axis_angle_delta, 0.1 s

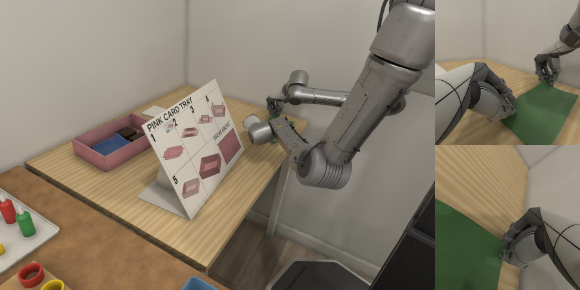R 608 -274 26, -4 -31 -95, 100 2 -5, 5, tips 17 40 134, 25 60 135, 7 62 135, -12 61 131. L 554 -77 33, 9 -71 -70, -93 18 -31, 3, tips 17 -41 135, 25 -60 135, 6 -61 136, -11 -60 131. Base. Camera -32 847 630, 56 -63 -54, -71 -70 7

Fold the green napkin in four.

right position: 0.4 0.1 0.0; gripper: 1.0; thumb: 0.0 -0.3 0.0; index: 0.0 0.3 0.0; middle: 0.0 0.2 0.0; ring: 0.0 0.4 0.0
left position: 0.3 0.0 0.2; gripper: 0.6; thumb: 0.0 0.2 0.0; index: 0.0 -0.1 0.0; middle: 0.0 -0.1 0.0; ring: 0.0 -0.2 0.0
base: 0.0 0.0 0.0
